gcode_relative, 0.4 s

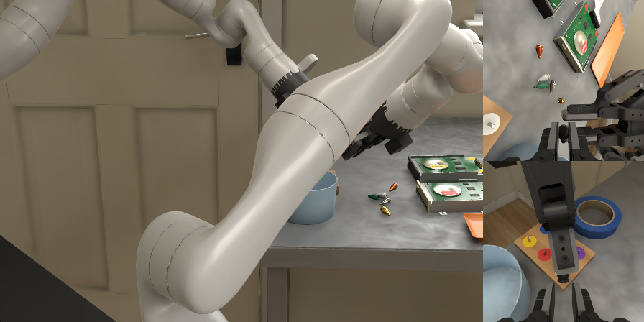R 700 -12 109, 0 73 -68, 100 1 0, 17. L 699 42 123, 18 -75 -63, 1 -64 77, 9. Camera -395 -948 633, 61 71 -36, 75 -66 -1

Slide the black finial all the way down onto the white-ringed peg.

T1 G91 G1 X0.5 Y-50.9 Z-5.2 A-13.9 B0.4 C-2.4 S16.5
T2 G91 G1 X-0.8 Y10.0 Z-5.9 A13.0 B-0.2 C0.5 S6.1
